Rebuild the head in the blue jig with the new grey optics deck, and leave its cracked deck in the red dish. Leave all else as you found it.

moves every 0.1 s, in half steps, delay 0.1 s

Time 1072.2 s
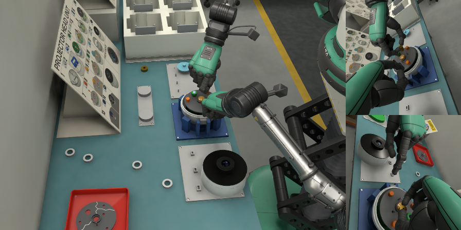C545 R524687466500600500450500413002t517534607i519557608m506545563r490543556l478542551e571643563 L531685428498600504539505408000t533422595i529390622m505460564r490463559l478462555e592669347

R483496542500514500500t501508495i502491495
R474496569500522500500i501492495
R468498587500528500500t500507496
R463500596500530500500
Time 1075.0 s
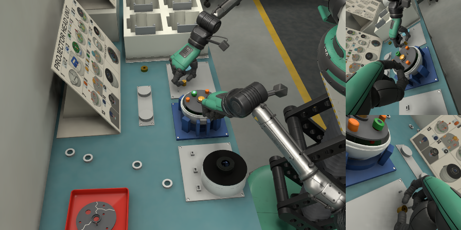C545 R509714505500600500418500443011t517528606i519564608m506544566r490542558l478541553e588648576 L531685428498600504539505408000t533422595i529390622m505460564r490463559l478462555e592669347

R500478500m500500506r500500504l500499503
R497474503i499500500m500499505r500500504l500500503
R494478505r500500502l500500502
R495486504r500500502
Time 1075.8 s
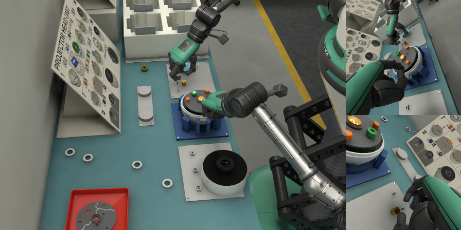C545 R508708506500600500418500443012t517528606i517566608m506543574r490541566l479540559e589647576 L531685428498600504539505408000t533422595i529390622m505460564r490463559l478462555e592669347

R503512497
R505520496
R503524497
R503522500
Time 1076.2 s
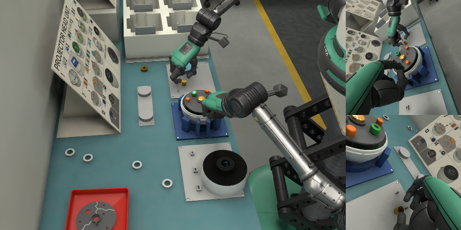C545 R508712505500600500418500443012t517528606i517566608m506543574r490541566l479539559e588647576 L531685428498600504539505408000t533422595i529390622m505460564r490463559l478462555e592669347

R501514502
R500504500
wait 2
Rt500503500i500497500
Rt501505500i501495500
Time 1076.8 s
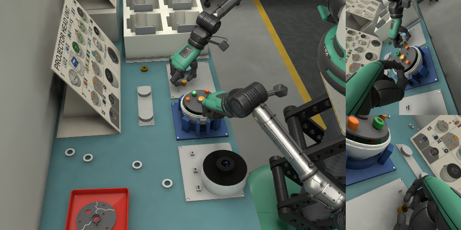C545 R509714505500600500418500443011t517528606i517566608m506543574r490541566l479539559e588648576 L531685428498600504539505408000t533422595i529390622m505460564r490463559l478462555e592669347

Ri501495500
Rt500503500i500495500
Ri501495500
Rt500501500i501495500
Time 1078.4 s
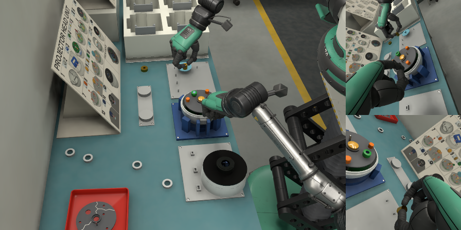C545 R510691503499600500419499442002t518534606i519557609m506544566r490540559l479540553e589641577 L531685428498600504539505408000t533422595i529390622m505460564r490463559l478462555e592669347

R528472424502472499500t500507497i501492495r500501498l500501498e466492481
R534492409500468497500t500507496m500501498e457500473
R539498403499468498500t500504498i501494497r499501499l500501499e456508469
R539500403500468500500i501495497r499501499
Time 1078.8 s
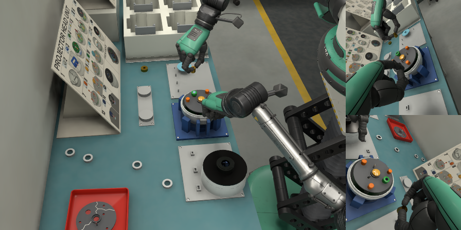C545 R517687484500600500434500425002t518534607i518557609m506544563r490541557l478541551e580641572 L531686428498600504539505408000t533422595i529390622m505460564r490463559l478462555e592669347

R538500408500470500500
R531500425498476501500r500501500
R522500445498482501500
R513500471r500501500
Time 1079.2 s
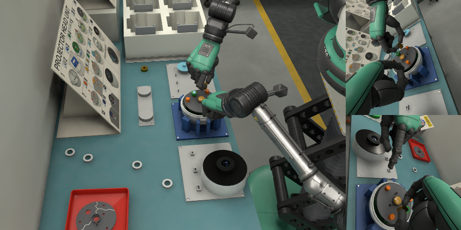C545 R523687467500600500449500414002t518534607i518557609m506545563r490542557l478542551e572643564 L531685428498600504539505408000t533422595i529390622m505460564r490463559l478462555e592669347

R504500492499498498500i501494496r500501499
hold
R500498500t499504498
hold
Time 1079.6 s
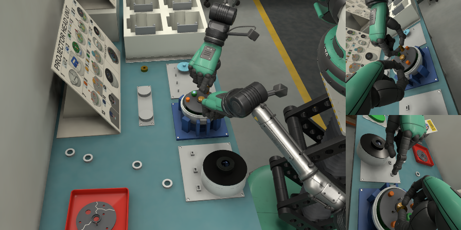C545 R524687466500600500450500414002t518533607i518557609m506545563r490543556l478542551e571644563 L531685428498600504539505408000t533422595i529390622m505460564r490463559l478462555e592669347

R502504499502500496500
R503508500502500493500
R503512500501500494500
R501516502
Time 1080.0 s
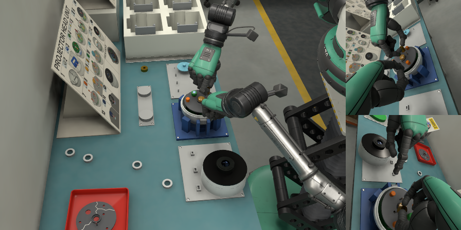C545 R524689466504600501450503414002t517533607i518557608m506545563r490543556l478542551e570644563 L531685428498600504539505408000t533422595i529390622m505460564r490463559l478462555e592669347

R500516500
R500510500
R500504500
hold
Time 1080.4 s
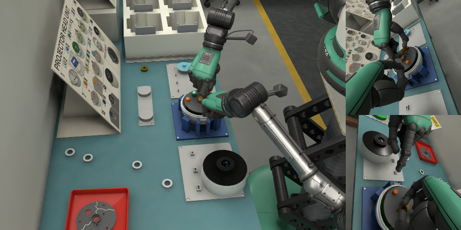C545 R524691466504600501450503414002t517533607i518557608m506545563r490543556l478542551e571645562 L531685428498600504539505408000t533422595i529390622m505460564r490463559l478462555e592669347

hold
R500506500
R500512500
R500514500
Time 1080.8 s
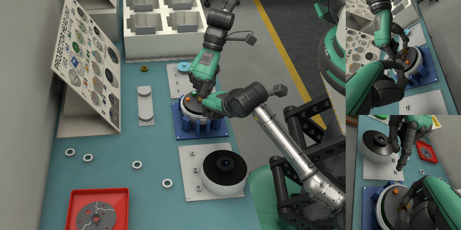C545 R524693466504600501450503414002t517533607i518557608m506545563r490543556l478542551e571646562 L531685428498600504539505408000t533422595i529390622m505460564r490463559l478462555e592669347

R501510502
R501506502
Rt500505497
R500504500t500506497i501493496
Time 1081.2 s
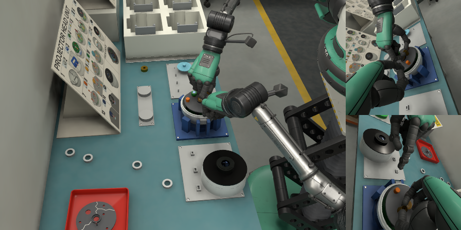C545 R524694466504600501450502414002t517534606i518557608m506545563r490543556l478542551e571646562 L531685428498600504539505408000t533422595i529390622m505460564r490463559l478462555e592669347

Rt500507497i501492496
Rt500507496i502491495
Rt500508496i502490494
Rt501507497i502492496
Rt500502499i500497499
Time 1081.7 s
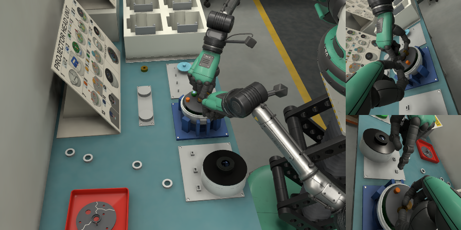C545 R524694466504600501450502414002t517534606i518558609m506545563r490543556l478542551e571646562 L531685428498600504539505408000t533422595i529390622m505460564r490463559l478462555e592669347

Rt500499500i500501500
Rt500498500
Rt500497500i500502500
Rt500497501i500503500
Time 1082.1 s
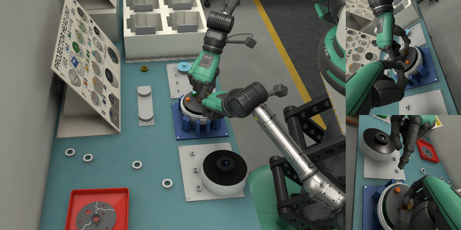C545 R524694466504600501450503414004t517532606i518559609m506545563r490543556l478542551e571647562 L531685428498600504539505408000t533422595i529390622m505460564r490463559l478462555e592669347

Rt500496500i499507499m500500502r500499501l500499501
Rt500498500i499507499m500499506r500500503l500500503
Ri499507500m500498507r500499504l500499503
Rm500499507r500498507l501498506
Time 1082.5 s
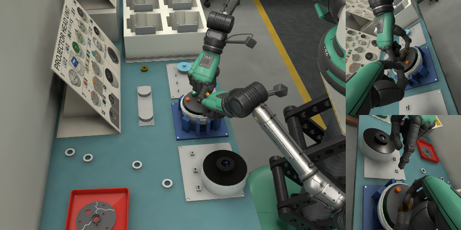C545 R524694466504600501450502414010t517529606i517566607m506543568r490542559l478541553e571647562 L531685428498600504539505408000t533422595i529390622m505460564r490463559l478462555e592669347

R501498502m500500505
R498486510m500501504r500499504l500500503
R494474524500504500500i500499500r500500502l500500502
R487480553501512502500i500497500r500500502e526480531
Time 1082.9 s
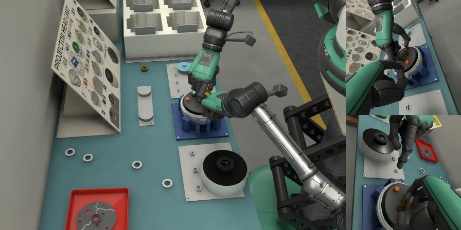C545 R524692468504600501449502414011t517529606i517568608m506544574r490540565l478540558e572645564 L531685428498600504539505408000t533422595i529390622m505460564r490463559l478462555e592669347

R480492582501518502500e543480545
R475498599500520500500
R474500600498520501500
R474500600500520503500
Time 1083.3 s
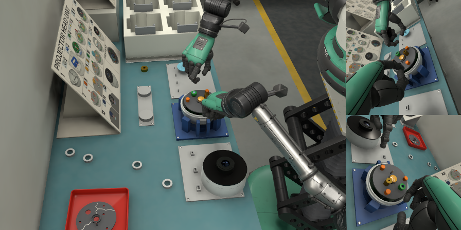C545 R519691488503600500437502422010t517529606i517565608m506544574r490540566l478539559e583642574 L531685428498600504539505408000t533422595i529390622m505460564r490463559l478462555e592670347

R474500600501522502500
R474500600501522502500
R474502600501520502500
R475506599501522502500
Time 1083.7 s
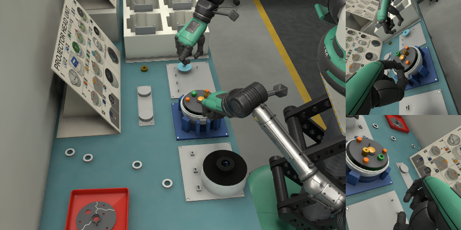C545 R513691510501600500425501434010t517529606i517565608m506544574r490540566l478539559e594640581 L531685428498600504539505408000t533422595i529390622m505460564r490463559l478462555e592669347

R478514589500524503500
R483542567501516502500e523496509
R488570541
R494570518
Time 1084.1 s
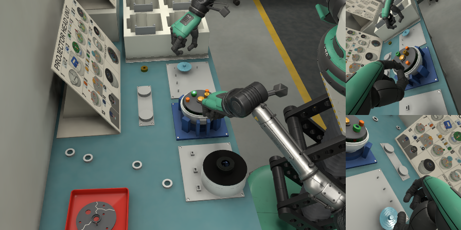C545 R509699525500600500418500443010t517529606i517565608m506544574r490540566l478539559e599640582 L531685428498600504539505408000t533422595i529390622m505460564r490463559l478462555e592669347

R501558504
R502530499
hold
hold
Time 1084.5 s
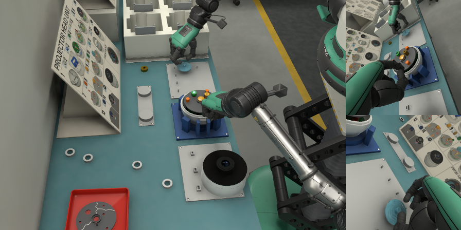C545 R509707526500600500418500443010t517529606i517565608m506544574r490540566l478539559e599642582 L531685428498600504539505408000t533422595i529390622m505460564r490463559l478462555e592669347

R501500502
hold
R501510502
R501520502
R501526502
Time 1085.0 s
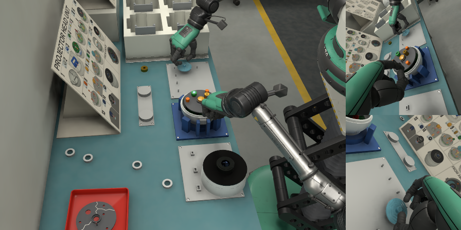C545 R509710526500600501418501443010t517529606i517565608m506544574r490540566l478539559e599643582 L531685428498600504539505408000t533422595i529390622m505460564r490463559l478462555e592669347

R500524500
hold
R500504500
hold
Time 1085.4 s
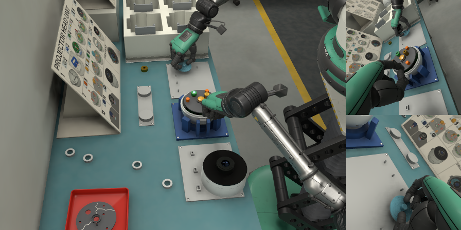C545 R509713526500600501418500443010t517529606i518565608m506544574r490540566l478539559e598644582 L531685428498600504539505408000t533422595i529390622m505460564r490463559l478462555e592669347

hold
hold
Rt500502500i500497500
Rt500504500i500495500
hold
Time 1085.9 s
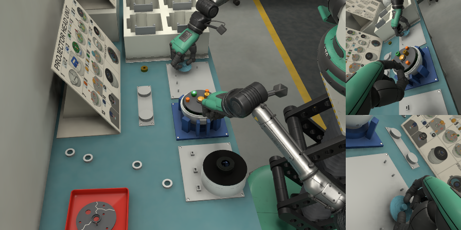C545 R509713526500600501418500443007t517531606i518562607m506544574r490540566l478539559e599644582 L531685428498600504539505408000t533422595i529390622m505460564r490463559l478462555e592669347

Rt500503500i500495500
Rt500502500i500496500
Rt500502500i500496500
Rt500499500i500500501
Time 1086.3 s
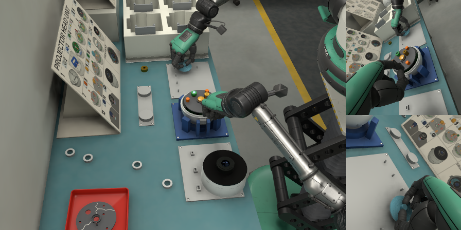C545 R509713526500600501418500443002t517534606i518558608m507544574r490540566l478539559e599644582 L531685428498600504539505408000t533422595i529390622m505460564r490463559l478462555e592669347

Rt500502499i500498499m500500499r500500499
Rt501505497i501495497m500500497r500500497l501500497
Rt501508496i501492496
R500496500m500500497r500500497
R500482500t501508497i502491496m500500497r500500497l501500498
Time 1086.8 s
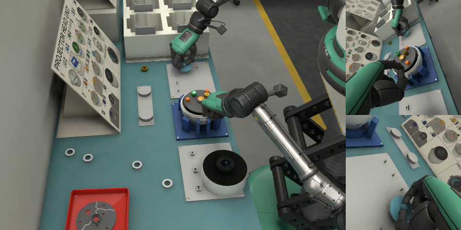C545 R509713526500600501418501443001t518534605i519557607m507544571r490540563l479539557e599644582 L531685428498600504539505408000t533422595i529390622m505460564r490463559l478462555e592669347

R499462498m500500497l500500498
R500438500t501509496m500500497r500500497l500500498
R500420500i501491495m500500497r500500497l500500498
R500408500
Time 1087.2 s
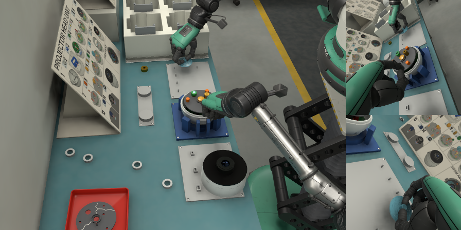C545 R509703527500600501418500443001t518535606i520557608m507544568r490540560l479539554e600641583 L531685428498600504539505408000t533422595i529390622m505460564r490463559l478462555e592669347

R501404494m500500497r500501498l500501498
R505414472e492478499
R509434445e481482495
R512462420m500501498r499501499l500501499
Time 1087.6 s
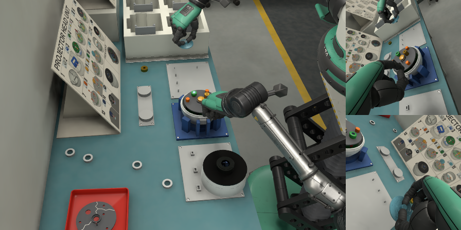C545 R510684522500600500418500443001t518535606i518557608m507544564r491541558l479540552e599636583 L531685428498600504539505408000t533422595i529390622m505460564r490463559l478462555e592669347

R514488405
R516498401
R516500401r500501499l500501499
R516500401498500501500
